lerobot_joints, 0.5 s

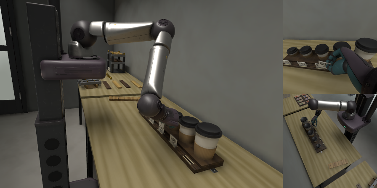R joints 30 84 -47 97 -69 -99 71, 368 -261 106, 16 64 -75, 98 -16 7, 0, tips 16 42 123, 24 55 124, 7 54 124, -10 42 56, -22 41 51. Torso joints 875. Base. Camera -17 -851 448, 39 87 -30, 92 -39 7
{"j1.pos": 29.7, "j2.pos": 84.2, "j3.pos": -47.0, "j4.pos": 96.8, "j5.pos": -69.5, "j6.pos": -98.9, "j7.pos": 71.2, "grip.pos": 0, "thumb_x.pos": 15.7, "thumb_y.pos": 41.8, "thumb_z.pos": 123.1, "index_x.pos": 23.9, "index_y.pos": 54.9, "index_z.pos": 124.5, "middle_x.pos": 6.5, "middle_y.pos": 54.5, "middle_z.pos": 124.3, "ring_x.pos": -10.1, "ring_y.pos": 42.2, "ring_z.pos": 56.3, "little_x.pos": -21.8, "little_y.pos": 41.5, "little_z.pos": 51.3, "t1.pos": 875.1, "forward.pos": 0.0, "left.pos": 0.0, "turn_left.pos": 0.0}

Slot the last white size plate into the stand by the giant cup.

{"j1.pos": 47.9, "j2.pos": 93.5, "j3.pos": -49.7, "j4.pos": 61.0, "j5.pos": -73.9, "j6.pos": -99.1, "j7.pos": 87.0, "grip.pos": 0, "thumb_x.pos": 17.2, "thumb_y.pos": 55.6, "thumb_z.pos": 117.7, "index_x.pos": 22.3, "index_y.pos": 48.3, "index_z.pos": 122.1, "middle_x.pos": 6.1, "middle_y.pos": 47.8, "middle_z.pos": 121.5, "ring_x.pos": -10.6, "ring_y.pos": 41.7, "ring_z.pos": 56.7, "little_x.pos": -21.2, "little_y.pos": 40.6, "little_z.pos": 52.0, "t1.pos": 879.1, "forward.pos": -0.2, "left.pos": 0.0, "turn_left.pos": 0.0}
